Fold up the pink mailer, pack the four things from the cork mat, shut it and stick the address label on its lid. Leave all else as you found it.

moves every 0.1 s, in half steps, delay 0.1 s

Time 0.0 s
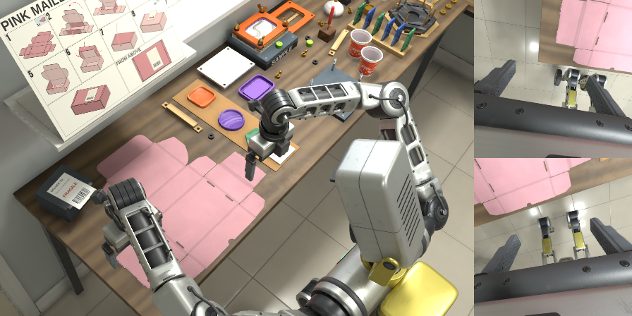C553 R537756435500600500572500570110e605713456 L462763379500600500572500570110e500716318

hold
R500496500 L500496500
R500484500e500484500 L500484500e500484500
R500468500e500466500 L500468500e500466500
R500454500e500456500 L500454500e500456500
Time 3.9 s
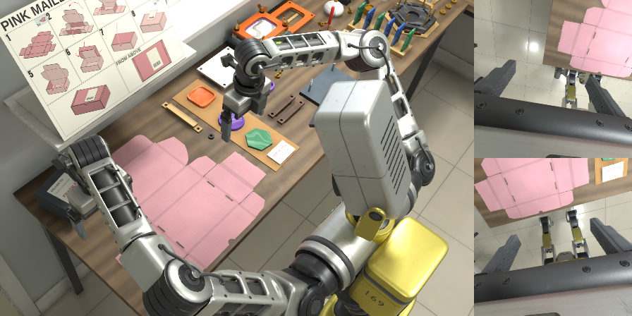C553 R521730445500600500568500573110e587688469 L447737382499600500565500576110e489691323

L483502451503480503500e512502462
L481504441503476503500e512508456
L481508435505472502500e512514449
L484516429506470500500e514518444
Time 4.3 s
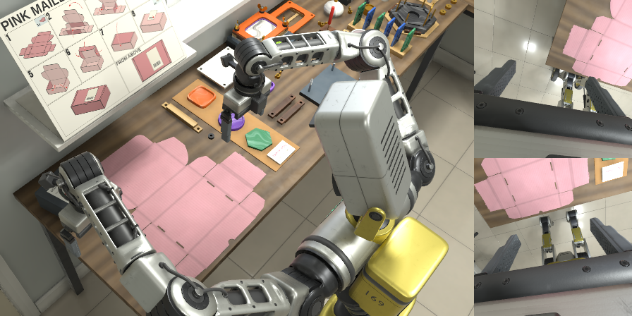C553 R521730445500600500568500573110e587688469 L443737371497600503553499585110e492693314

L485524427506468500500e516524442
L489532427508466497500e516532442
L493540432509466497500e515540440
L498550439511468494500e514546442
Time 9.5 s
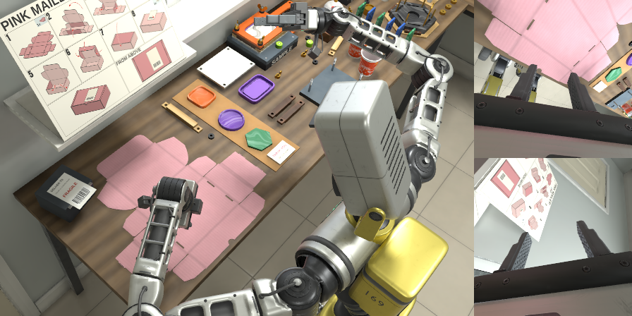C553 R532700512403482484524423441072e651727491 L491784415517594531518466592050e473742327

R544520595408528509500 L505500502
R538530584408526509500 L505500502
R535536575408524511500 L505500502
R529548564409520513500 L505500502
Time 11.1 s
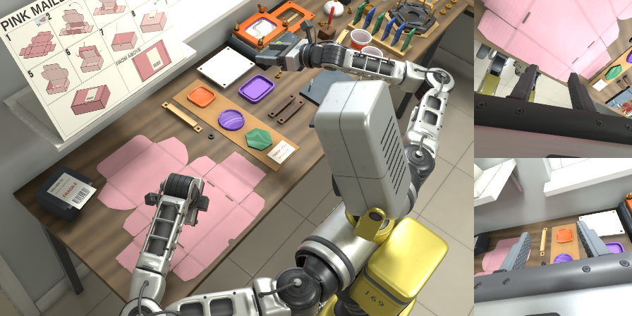C553 R537754528422547542556522580072e650735492 L495784417517594531518466592050e472742330

R479584386428514481500 L505500502
R488578375432514475500 L505500502
R496572368434514470500 L505500502
R507562362439514464500 L505500502
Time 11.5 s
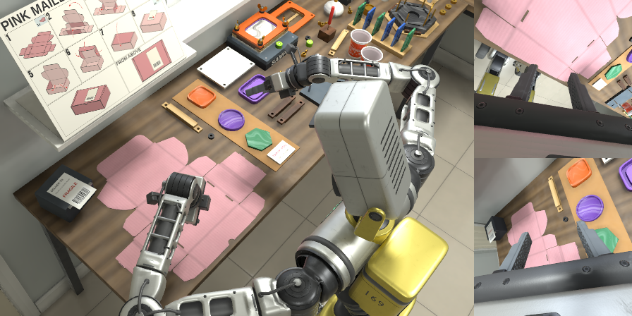C553 R534771503436575517569547554072e640737496 L496784418517594531518466592050e472742331

R519556360441512459500 L505500502
R533546359448510455500 L503500503
R538536368456508454500 L503500503
R526520417475504471500
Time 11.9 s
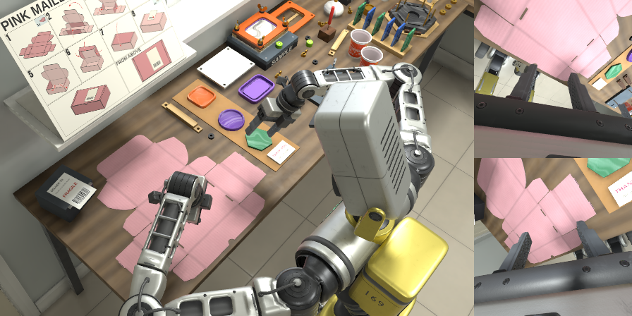C553 R539782473462592488587540529072e628738498 L497784418517594531518466592050e472742332

R511506471490502489500
R502500499497500499500
hold
R498506494499502503500 L499506503499496498500
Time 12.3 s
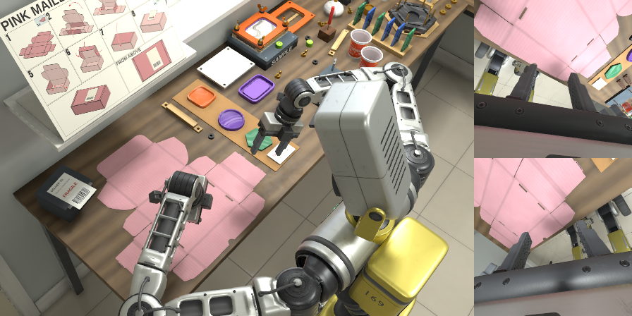C553 R541784466471594481591534525072e626738498 L497784418517594531518466592050e472742332

R492532458490522508500 L490534520495472487500
R485560421481542513500 L481564543491448475500
R480572401474550517500 L475580551489436470500
R481574397472550518500 L474582552487434469500
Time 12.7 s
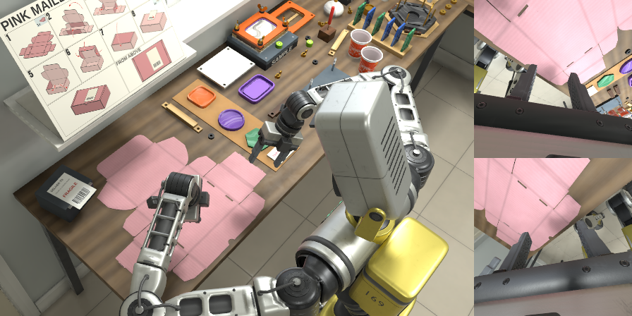C553 R539792455461590480591541503072e626745497 L494793424520593532490470595050e472748337

R482572394468550518500 L475582551485434469500
R483570398465550516500 L475580551486436471500e507532544
R486556418471540514500 L480564541488448477500
R489542438476530510500 L483546531491462482500
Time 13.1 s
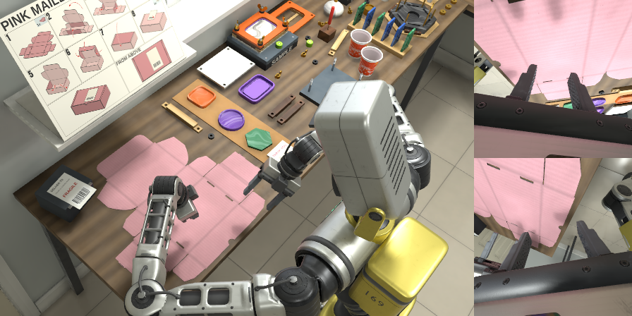C553 R536807433443579477580546462072e621763493 L489810435526591532443487581050e474755346

R491534450480524509500e502576463 L488538525493470486500
R490534455482522509500e518596443 L489536523493472486500
R494524470489516504500e521576450 L493526515495480491500
R498510488 L496510508499490496500
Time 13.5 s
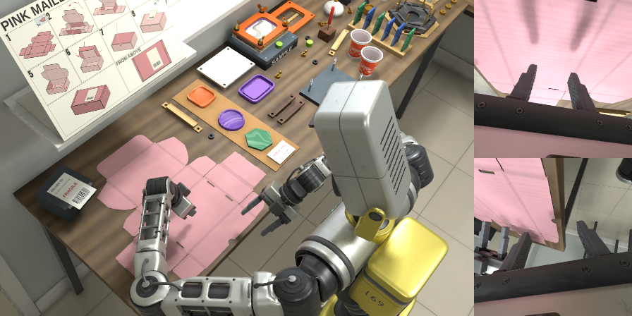C553 R534815423435572477569544442072e623780483 L486818440529590533426499567050e475759351

L499500503500498500500
hold
L500500500
R500502500 L498518501
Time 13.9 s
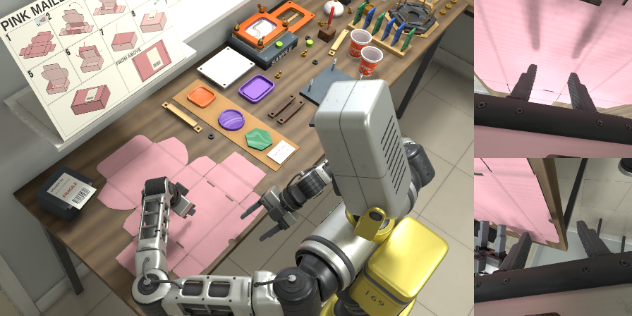C553 R534815422434572478568544441072e623781483 L486818441529590533424500565050e475759351

Re506510494 L495538504
R497504499 L494544502
Re504516488 L498534501
R496502499 L500520500
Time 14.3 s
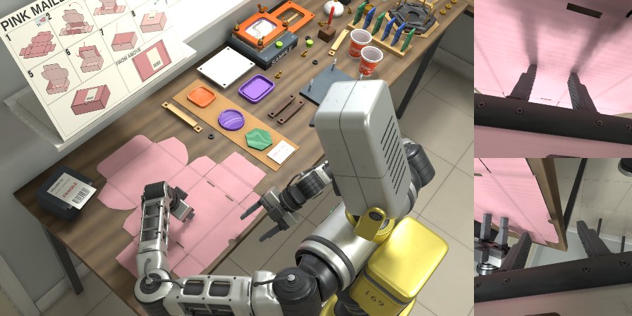C553 R533816422434572478568544441072e624783481 L485825441529590534424500566050e476762352

R497504499e506514487
R496504499e506514487 L508518493
R496504499e506516487 L516518486
R496502499e505514490 L524518479
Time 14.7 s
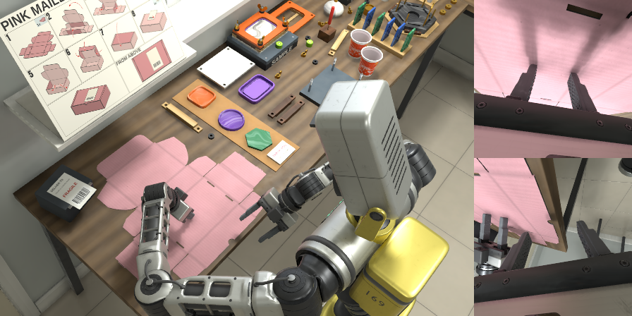C553 R533816422434572478568544441072e625786479 L486825441528589535424499565049e476762351

R497502499e505512490 L529518475
R496502499e504514488 L529520473
R496504499e504514488 L529520473
Re504512488 L531520472
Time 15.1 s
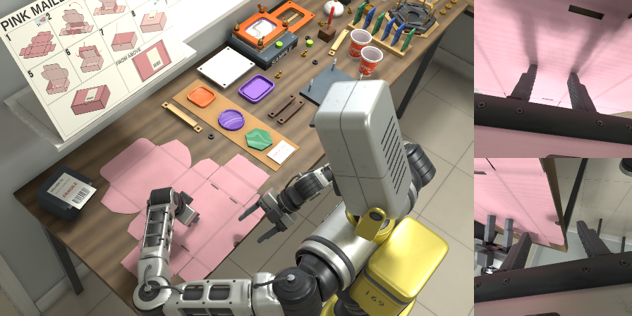C553 R532817422434572478568544441072e626789476 L490825437528589535424499565049e476762347

R497504499 L531520472
L524520479
hold
hold
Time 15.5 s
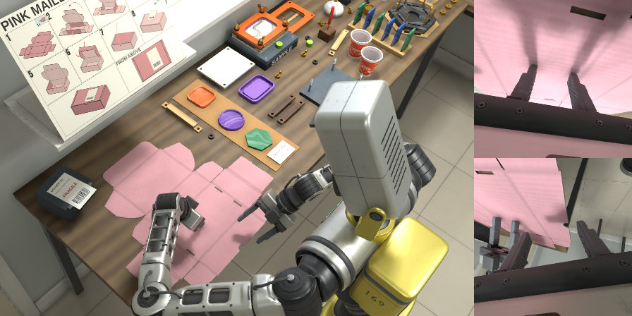C553 R532817421434572478568544441072e626790475 L493825434528589535424499565049e476762344

hold
R492510503500498500500e506512487 L507518491
R484522503500494500500e505520479
R478528499e501526472
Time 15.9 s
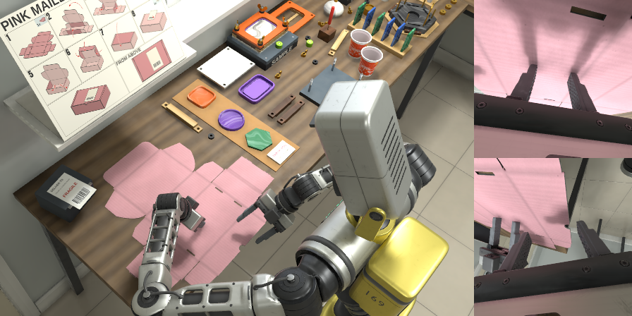C553 R530820422435572476569544443072e626792473 L493825434529589535424499565049e476762344

R477524495e495528468
R476522493
R477520495
R478506499
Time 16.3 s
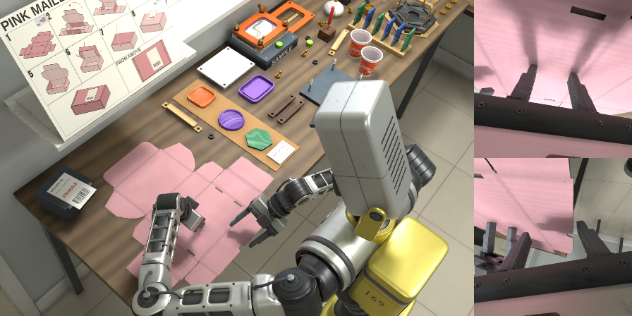C553 R525825421435572476570544443072e624796467 L493825434529589535424499565049e476762344

R484488503
R487472507
R484462510
R475458513
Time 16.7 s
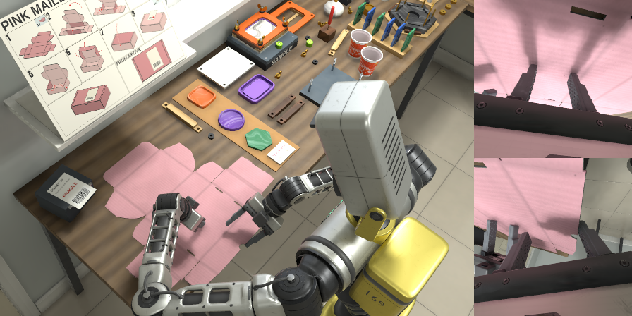C553 R524820421436573475570543443073e621796468 L493825434528589535424499565049e476762344

R466458518
R457462523
R458472525
R479490518
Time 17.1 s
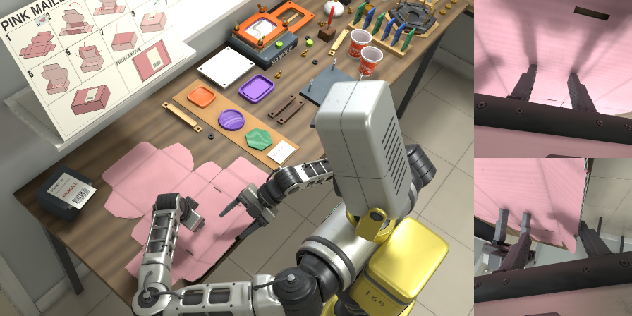C553 R517813424436573475570543443073e614794470 L493825434528590534424499565049e476762344

R503506509501502504475
R517518505
R520520502501500502460e525498506
R520518502500500500476e524496507
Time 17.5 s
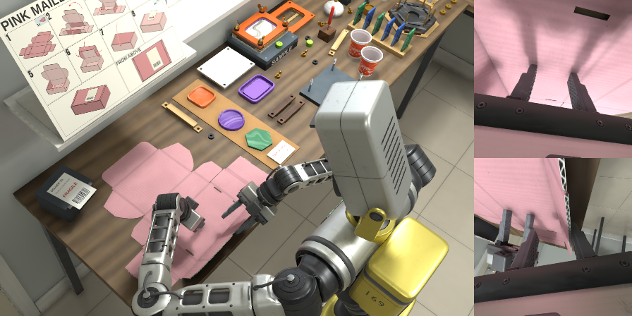C553 R520815424435572475569544443031e617794470 L493825434528590534424499565049e476762344

R518516504
R511510502
hold
hold
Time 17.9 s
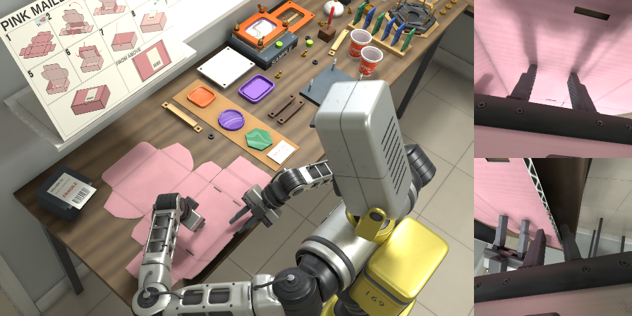C553 R522818424435572476569544443024e620794470 L493825434528590534424499565049e476762344

R499500504500500500476
hold
R503504501
hold
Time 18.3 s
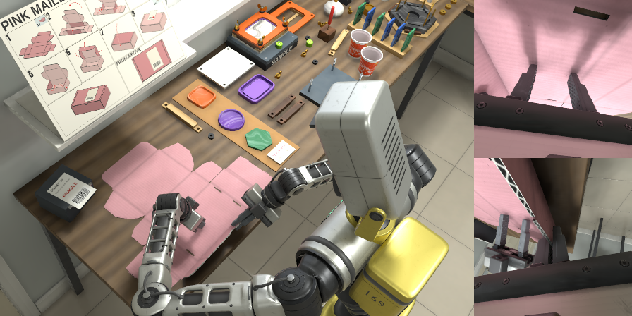C553 R522817425434571476569545443002e620794471 L494825434529589534424499565049e476762344

hold
hold
R493504509478502474500 L485482486502500499500
R486502515459500451500 L458450477506498498460
R483504519449500439500 L415440475520494495460
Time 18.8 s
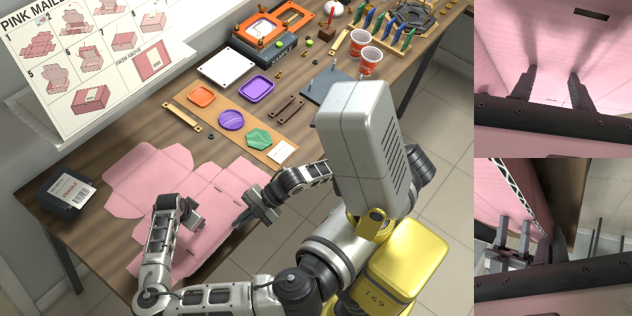C553 R521817425442576469573531440003e614791473 L491822432529589535424499565050e475760340

R483508517449502439500 L390458471529490492460
R483512517451502439500 L378470466535488490486
R484516516451502439500 L377474469537488489500
R486520514454502440500 L380484472538486487500
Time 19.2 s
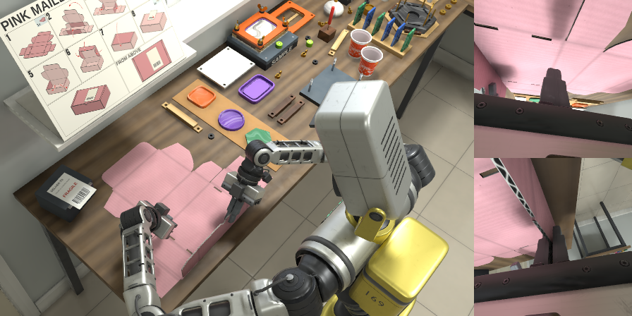C553 R517816429476577440576476439002e597787473 L469813425531578555419491558000e476759327

R488520513457502443500 L387496474539486484500
R492516507472502461500 L412514480535488484500
L442528491528490484500
L458534496526492484500
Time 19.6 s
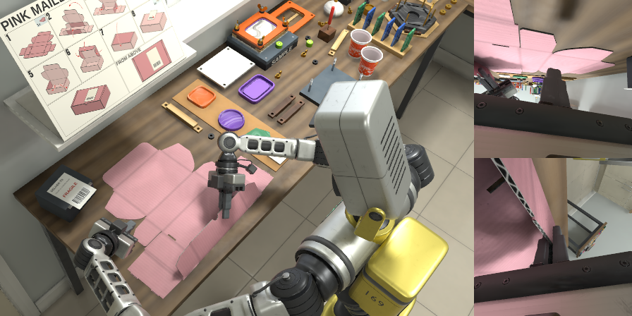C553 R514818431500562422562439451002e586784469 L448813420532557576413487547000e479767329

L460536495524492485500
R501506497504500501500 L462536494523494488500
R505496490517502519500 L478524497514496493500
R506486481533502539500
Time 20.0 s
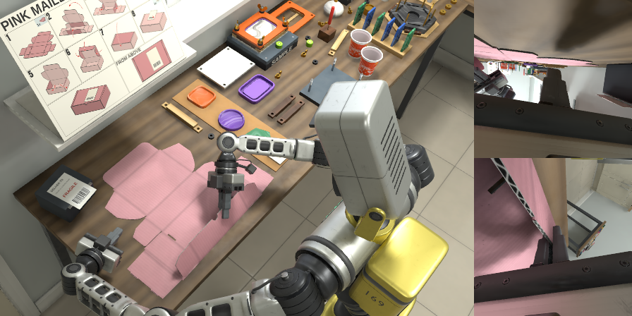C553 R514818431498564423563441449002e589785470 L440820419533539586410488541000e481773341

R509470478540504554500
R515448482536504561500
R521430486530506568500 L501502502
R523410488525514572500 L512500523499500498500
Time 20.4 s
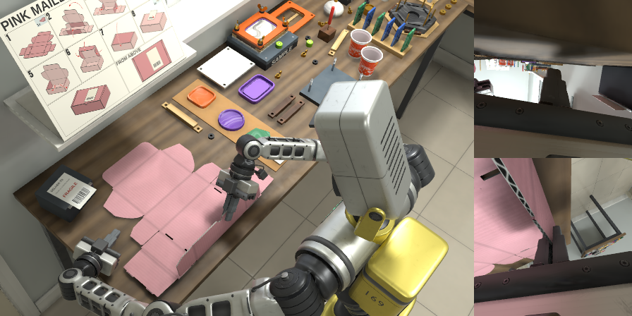C553 R517810427466575444576487436002e606788475 L439821419533539586409488540000e481773341

R524396490519520574500 L525502548501502497500
R516420492512516553500e564506501 L538504565e502506525
R505464496 L539504569501502497500e505506526
L537504570501502497500e507508532
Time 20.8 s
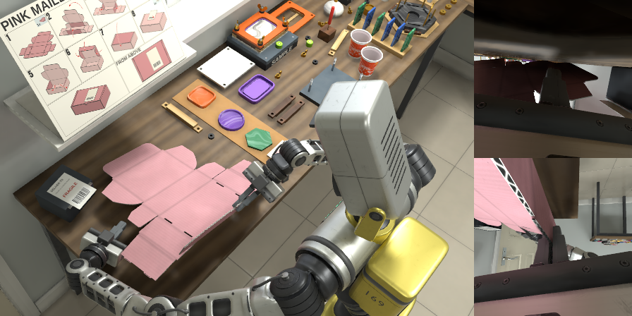C553 R521792426431559459565527429002e619789475 L445821429535538586410489542000e482774345

R497502499498498501500 L534502567501502497500e508508535
R499528498509496501500 L524500545e505504526
R500562494521496499500 L510500518
R500580489528496496500
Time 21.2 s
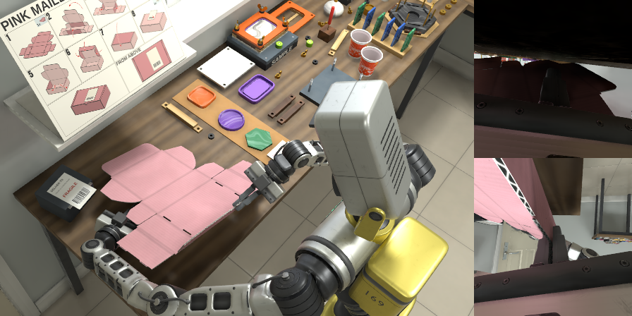C553 R521796425431561460566530431002e619791474 L451821441537536586410490543000e483775351

R501582491528496496500
R500574494527496497500
R500564494525498498500
R502546493518498496500
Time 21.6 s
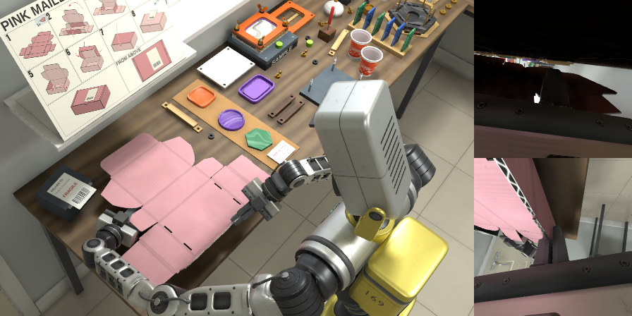C553 R520812423432568472568542440002e620795469 L451821441537536586410490543000e483775350

R501528497511498496527e493502498 L500500500
R501512497
R500508500
hold
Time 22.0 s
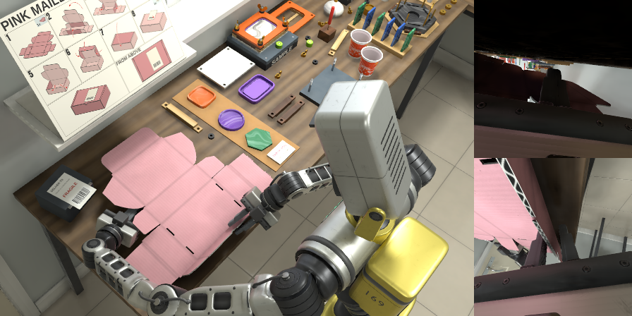C553 R521818423433571477568546443029e619796468 L451821440537536586410490543000e483775350

R500500500499500498540
R498504501499500479540
R497506499497500455540
R497506497494502441538
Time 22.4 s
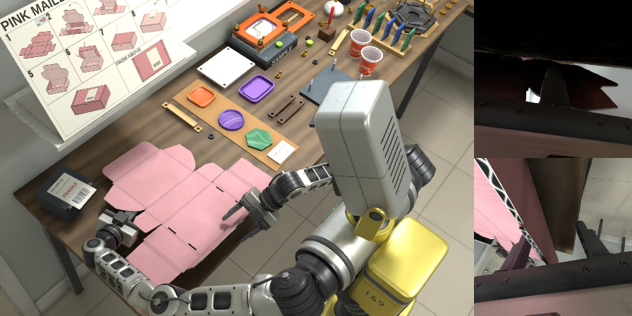C553 R520818423441577476573538443084e611794469 L451821441537536586410490543000e483775350

R499508496495506436500
R499514496499508443500
R499522498501508453500
R500532500501506472500e464492487
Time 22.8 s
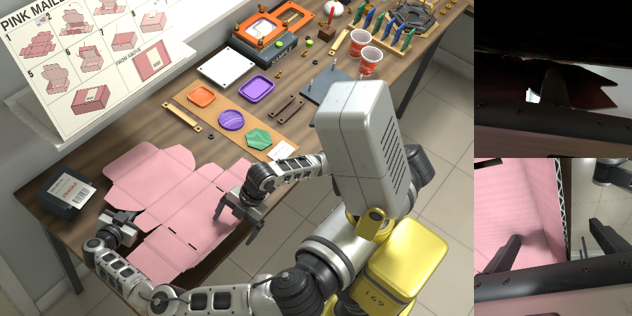C553 R520821422478594476579503439107e592791465 L451821441537536586410490543000e483775350

R500538500500504489500e494500494
R502532499
hold
hold
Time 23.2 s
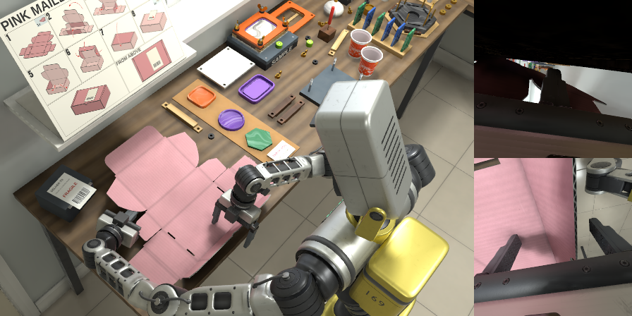C553 R519825422483596478578499437107e591790465 L451822440537536586410490543000e483775351

hold
L511468496517508483500
L526438489531516468500
L538428476531522468500
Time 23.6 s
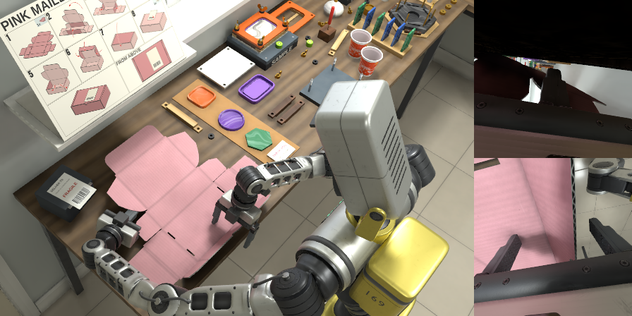C553 R519825422482596478578500437107e592790465 L453817440542526587411493545000e484776353

L549430464523528475500e505514477
L557442452512526485500e503520442
L562454447504522492500e507518417
L568472440501516497500e509512406
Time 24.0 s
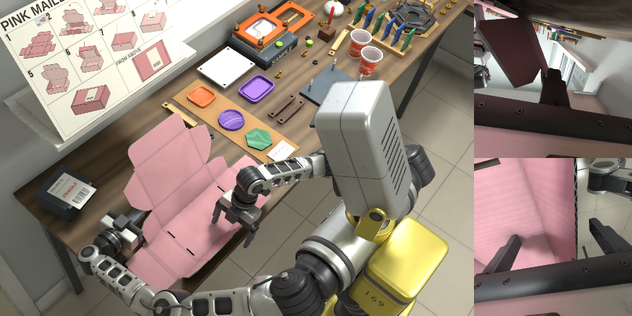C553 R519824422482596479577501437107e591790465 L463804431559508580420499559000e485779342

L562486448501512497500
L513498493501504497500
L458504542502496499500
L434518566500488500500
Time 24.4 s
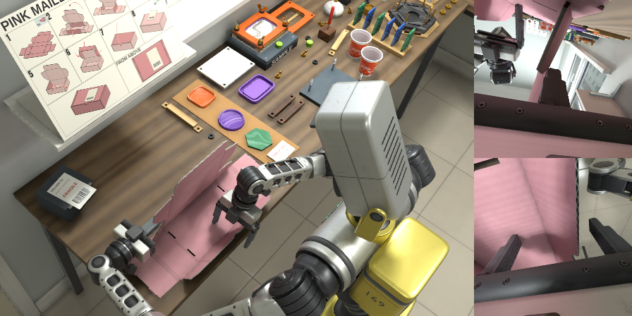C553 R519824422482596479578501437107e592790465 L469802425563507578422499563000e485780338

L437530562499484503500
L453534548496484506500
R507512495494498496500 L466532535492484507500
R509490497495494510500 L482522521494488506500
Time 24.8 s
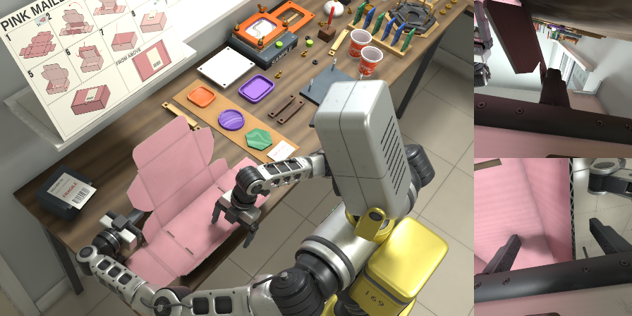C553 R519825423482596479577500437108e592791465 L458808436554509584416498555000e485777354

R511470500497490527483
R510466505500490549500 L498504501
R513478506503492563464 L497502499498500501500
R513484508506496566500
